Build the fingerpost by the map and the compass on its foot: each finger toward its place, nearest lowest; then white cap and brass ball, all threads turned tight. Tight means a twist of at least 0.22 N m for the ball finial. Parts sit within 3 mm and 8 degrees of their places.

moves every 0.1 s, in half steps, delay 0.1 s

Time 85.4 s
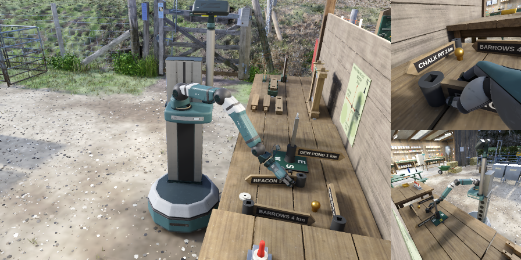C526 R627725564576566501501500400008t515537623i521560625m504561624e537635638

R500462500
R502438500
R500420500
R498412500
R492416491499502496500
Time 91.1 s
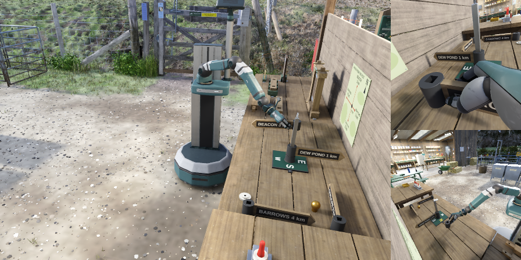C526 R654701684579560490487500401008t516537624i521560625m504560624e570618772

hold
hold
R498494502
hold
hold
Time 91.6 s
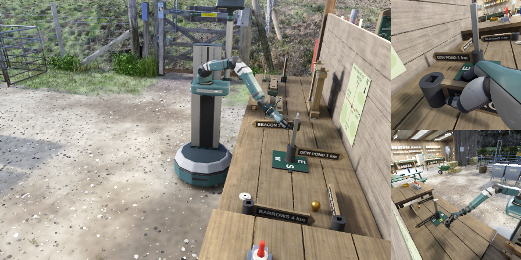C526 R653701682579560490487500401008t516537624i521560625m504560624e569618772

hold
R474508501500502500500
R449522500500504502500
R429536500501506504500t505526488
R427544500501506504500
R445560503
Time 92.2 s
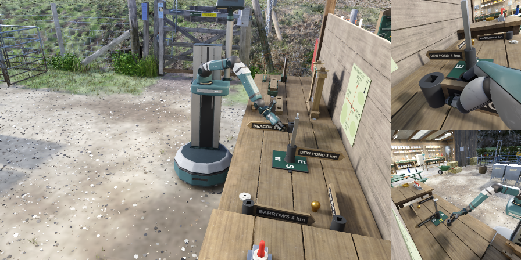C526 R645706682578562488484500401008t516537624i521560625m504560624e567617770

R472566502500502500500
R490558502
R496542501
R498528500
R498520502
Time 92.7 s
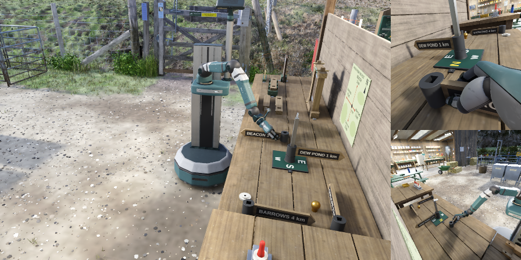C526 R637721682576563486482500402008t515537624i521560625m504560624e566625767

R498508502
hold
R498498500500500500500
hold
R500500500t503520492i499488495m500495498
R500498502t501507498i500496499m500498500
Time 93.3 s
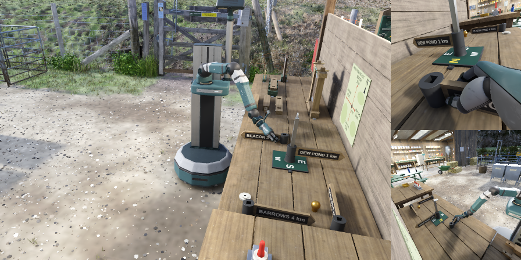C526 R637725682576563486482500402008t515537624i521560625m504560624e567628766

R500496502t500499500i500501500m500501500
R500496502t500497500i500503500m500503500
R500496502t500495500i500505500m500505500
R498498502t501481500i500517500m500515500
R498498500t500482500i500515500
R500496500t500487500i500510500m500510500
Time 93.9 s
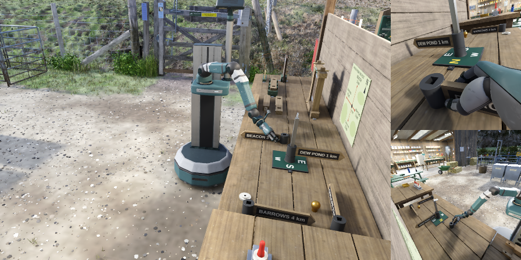C526 R637724682576563486482500402023t515529624i521567625m504567625e567627766

R500492500
R500474502
R496450501
R482428504500502500500
R462422504498504502500
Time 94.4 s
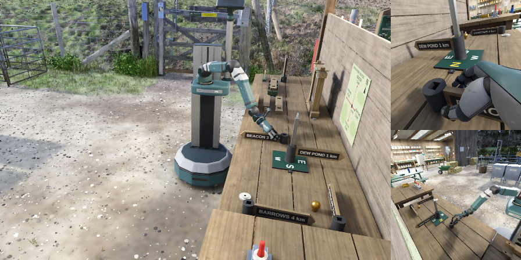C526 R637718682576563486482500402046t515516624i521578625m504577625e566622767

R434436485496504509500
R413462462491502516500
R397484445486502523500
R390498440485502527500
R384504442486502529500
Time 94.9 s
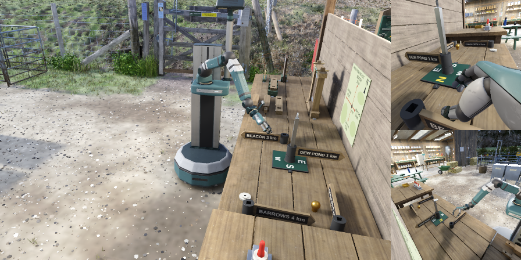C526 R619705676569569479479492403046t515516624i521578625m504577625e556609768

R383504444487502529500
R380504449487502529500
R378502451487502529500
R375502456490502531500
R374502460492502530500
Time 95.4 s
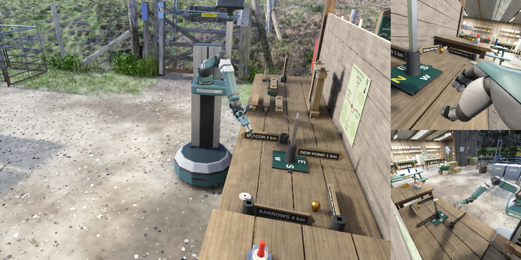C526 R587707662549582470483476405046t515516624i521578625m504577625e544608762

R373502466492502530500
R372502471494502530500
R371502475494502530500
R371502479496502531500
R370502483498502531500
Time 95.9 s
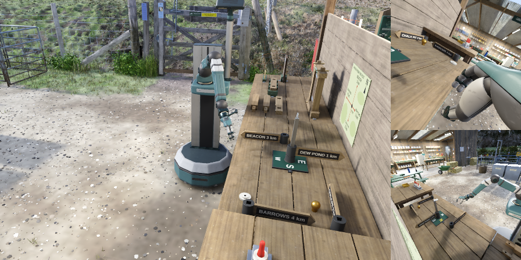C526 R554708654525590464490466407046t515516624i521578625m504577625e531607759

R369500488498502531500
R368500494498502531500
R367500498498502531500
R368500502500502531500
R369500506502502530500
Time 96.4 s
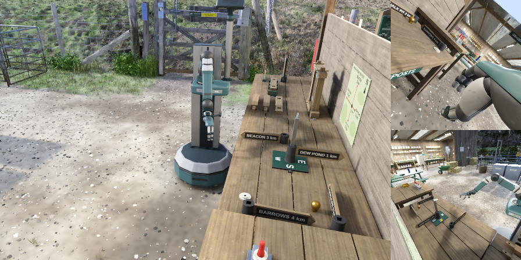C526 R520708651499593462499462407046t515516624i521578625m504577625e517607759

R370498512504500530500
R369498516504500532500
R369498520506500529500
R370498524506502529500
R371496530506502529500
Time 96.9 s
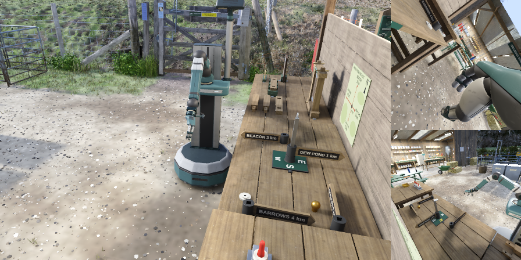C526 R485708655474590466508467406046t515516624i521577625m504577625e505606761

R371496536508502529500
R373496540510502529500
R374496542510500529500
R377494547512500528500
R378494551512500528500
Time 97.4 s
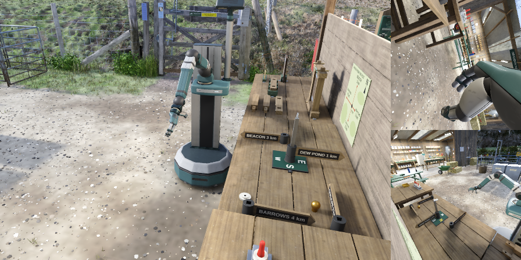C526 R452707664451583473515477404046t515516624i521577625m504577625e492605765

R381494557514502528500
R384494560513502526500
R391494559513502524500
R405494556513500522500
R426496546512500518500
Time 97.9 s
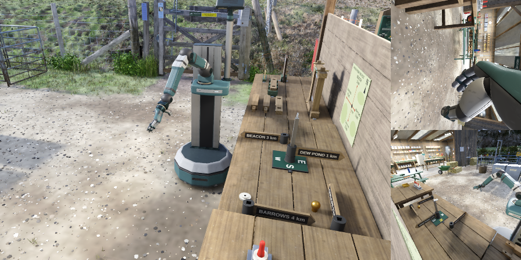C526 R422705679432572482518492402046t515516624i521577625m504577625e481604770

R446496535509500513500
R469498520
hold
hold
R498500500500500500500
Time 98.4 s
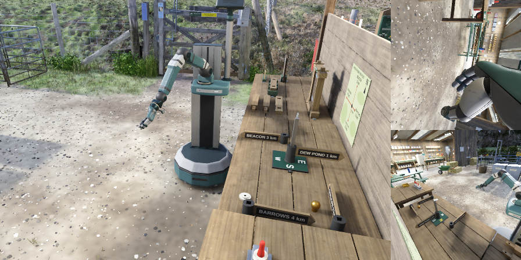C526 R410704687426566487518500402046t515516624i521577625m504577625e477604773

B501500499
B508500490
B520500474
R498502498 B534499454
R496504499 B545497438
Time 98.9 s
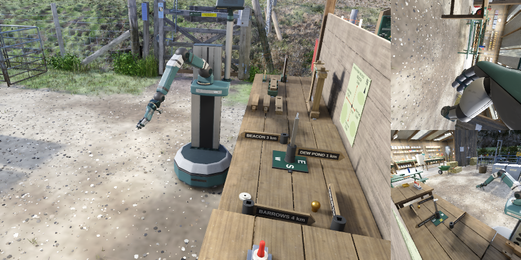C526 R403703686425566489514500401046t515516624i521577625m504577625e475604771

R496502501 B552496430
B553496430
R500500500500500500500 B549497437
B540497448
B528498464
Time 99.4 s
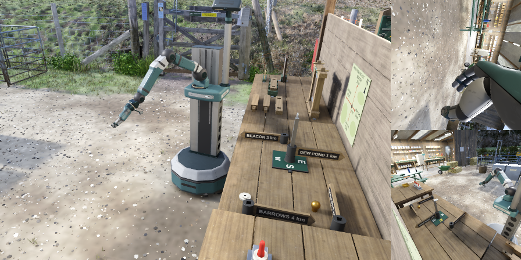C526 R362704693425566507491500400046t515516624i521577625m504577625e452604759

R502498502 B513499484
R506496499 B505499501
B506499511
B513499519
B520500527
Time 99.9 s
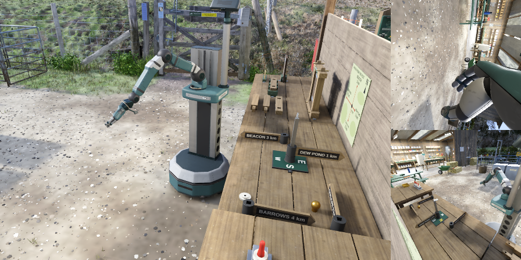C526 R355703692425566509488500401046t515516624i521577625m504577625e445604755

R500502498500500500500 B526500534
R502500498 B531500541
B536501547
B542501556
B547502561
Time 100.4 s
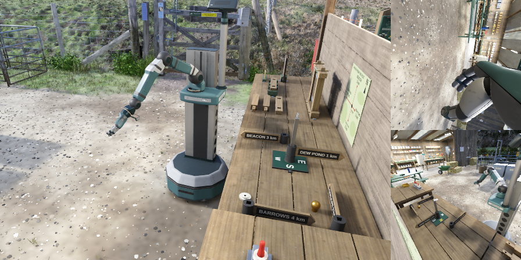C526 R368704657425566499502500400046t515516624i521577625m504577625e447604735

R500500498 B551503566
B554503571
R502500500 B558504575
B561504580
B564505583
